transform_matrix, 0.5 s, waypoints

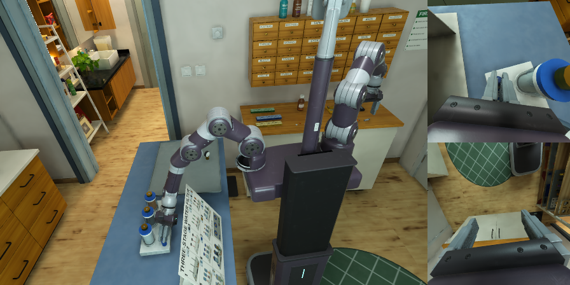R 295 -420 426, 0 0 -100, 0 100 0, 94. L -41 643 75, -56 27 -78, 44 90 0, 11. Base. Camera -752 416 1111, 81 -5 -59, -11 -99 -6
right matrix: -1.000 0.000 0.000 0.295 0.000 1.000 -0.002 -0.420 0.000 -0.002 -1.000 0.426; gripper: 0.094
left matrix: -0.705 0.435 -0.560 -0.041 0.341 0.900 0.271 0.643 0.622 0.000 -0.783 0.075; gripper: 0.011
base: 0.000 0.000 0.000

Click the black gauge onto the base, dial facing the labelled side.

right matrix: -1.000 0.000 0.000 0.295 0.000 1.000 -0.001 -0.421 0.000 -0.001 -1.000 0.426
left matrix: -0.701 0.436 -0.564 -0.040 0.338 0.900 0.275 0.643 0.627 0.002 -0.779 0.077; gripper: 0.026
